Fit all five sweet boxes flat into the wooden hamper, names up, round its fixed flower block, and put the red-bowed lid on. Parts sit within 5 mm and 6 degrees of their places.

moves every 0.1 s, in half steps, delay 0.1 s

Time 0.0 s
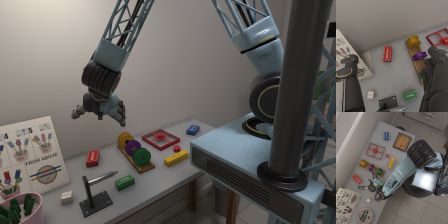C520 R433566436465565567593520529152t500408676i530590678m500590678r470590678e524429408

hold
R500498500
R500490500e500492500
R500482500e500482500
R500472500e498472501
R500466500e498464501
R500456500e500458500
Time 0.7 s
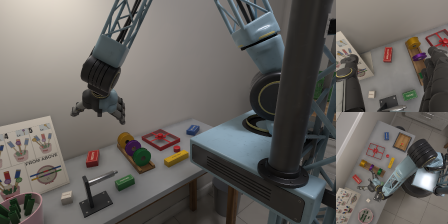C520 R433562436465565567593520529152t500408676i530590678m500590678r470590678e525423408

R500450500e505454497
R500446500e510452497
R502452499e506454499
R503456501e500456500
R501456502e500456500
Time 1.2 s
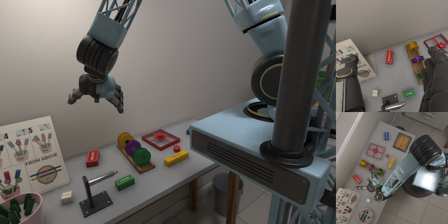C520 R433549436465566567593520529152t500408676i530590678m500590678r470590678e526411407

R500456500e498456501
R500456500e498456501
R500456500e498456501
R500454500e502456499
R500456500e500458500
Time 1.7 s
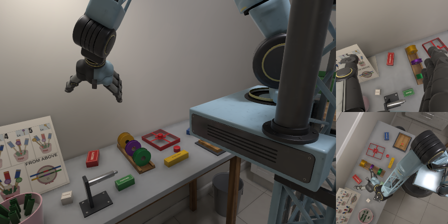C520 R433538436465565567593520529152t500408676i530590678m500590678r470590678e526400408

R500458500e498458501
R501458502e500456500
R501458502e500456500
R500456500e500456500
R500458500e498458501
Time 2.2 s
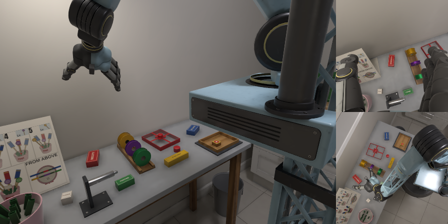C520 R433528436465565567593520529152t500408676i530590678m500590678r470590678e526391408

R500456500e500456500
R502456499e500456500
R500454500e500456500
R500458500e500458500
R501460502e500458500
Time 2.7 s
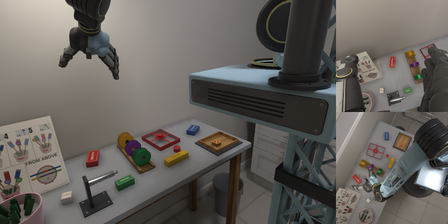C520 R433515436465565567593520529152t500408676i530590678m500590678r470590678e526377408

R500458500e500458500
R500456500e500458500
R500460500e498458501
R501460502e498458501
R500458500e498458501
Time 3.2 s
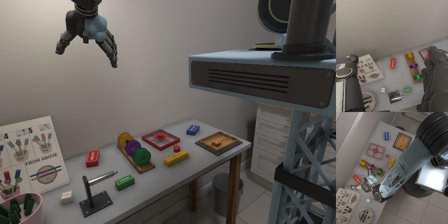C520 R433504436465565567593520529152t500408676i530590678m500590678r470590678e526366408

R500462500e496458500
R502470499e489464502
R500480500e492474502
R500488500e498488501
hold
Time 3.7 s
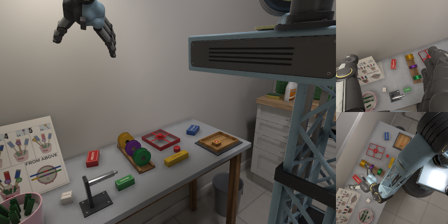C520 R433497436465566567593520529152t500408676i530590678m500590678r470590678e524359408

hold
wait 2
Ri500502499r500502499
Ri500511495r500511495
Ri500517491r500517491
Ri500523487r500523487
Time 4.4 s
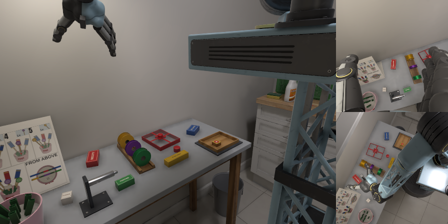C520 R433496436465565567593520529152t500408676i530596676m500590678r470596676e525359408

Ri500521487r500521487
Ri500518487r500518487
hold
hold
hold
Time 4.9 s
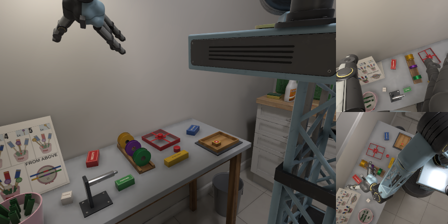C520 R433496436465565567593520529152t500407676i530623659m500590678r470623659e525359408

R498514497496504500500t500504500m500497500
R496532493488508500500t500507500m500493500
R495558487483512498500t500509500m500491500
R496578481479516496500t500510499m500490499
R499594475475520494500t500510499m500490499
R498600473474522495500t500508500m500490500
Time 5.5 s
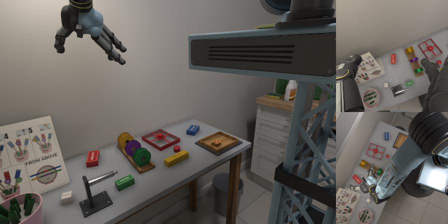C520 R432507434471573562596522519139t500417676i530623659m500580678r470623659e517363411

R498602473474522495500t500507500m500490500
R497600471475522496500t500506500m500489500
R495598468475524496500t500507500m500489500
R494598466475526496500t500507500m500489500
R490598467476528498500t500508499m500489500e439570538
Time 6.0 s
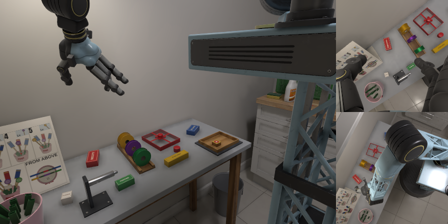C520 R432536425488587547598519491109t500429676i530623659m500561678r470623659e496381420

R487598466476528498500t500508500m500489500
R484596465477528500500t500509500m500489500
R482594464478528499500t500509500m500488500
R478590462479530500500t500509500m500489500
R474590464480532502500t500509500m500495500
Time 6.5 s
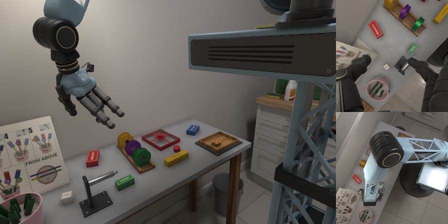C520 R428562415500595531592512462080t500441676i530623659m500544678r470623659e480401427

R470588464481532504500t500509500m500496500
R466588466481530504500t500509500
R460586468481532504500t500510500
R457584470482532506500t500501500m500497500
R455584471483532507500t500508499i500499501m500486497r500499501
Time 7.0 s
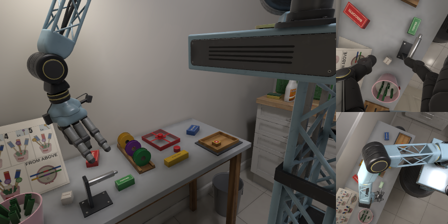C520 R420583406504599516578507438064t500452676i530623659m500539678r470623659e471419430

R452582470485532506500t500502500i500502498m500499500r500502498
R451578475486530508500t500505500i500502498m500504501r500502498
R451570480488528507500e482574508
R463556484491522508500i500503497m500503500r500503497e484564505
R473540490494514506500
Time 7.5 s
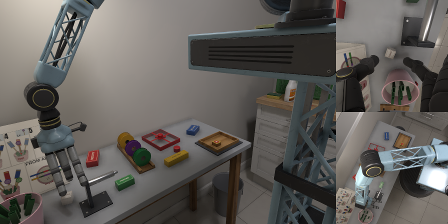C520 R408604399503600503557501418057t500458676i530622659m500538678r470622659e464441432

R486520496498506504500
hold
hold
hold
hold
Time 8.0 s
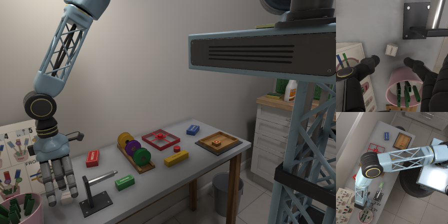C520 R404609398500600500551500414056t500459676i530623659m500538678r470623659e462447432

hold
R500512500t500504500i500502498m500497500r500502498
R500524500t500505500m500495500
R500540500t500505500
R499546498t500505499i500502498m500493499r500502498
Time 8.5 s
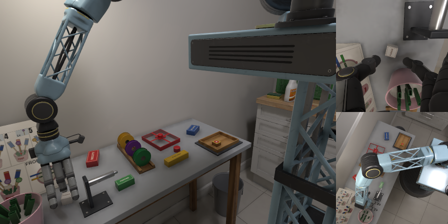C520 R404613398500600500551500414050t500462676i530622660m500535678r470622660e462449432

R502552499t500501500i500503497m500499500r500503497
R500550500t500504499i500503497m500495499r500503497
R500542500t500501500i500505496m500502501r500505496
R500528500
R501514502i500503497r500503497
